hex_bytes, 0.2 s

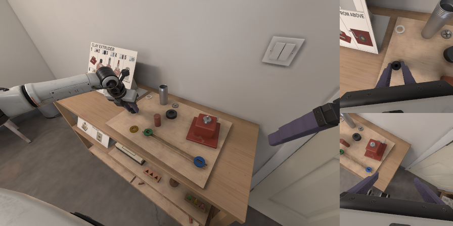R 292 221 157, 7 92 38, 98 0 -18, 128. L -197 432 528, 8 90 43, 98 0 -20, 32. Base. Head 21 41. Camera 462, 0 65 76, 100 0 0

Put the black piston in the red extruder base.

800800800800800800000800800800800800800FF4800800800800800
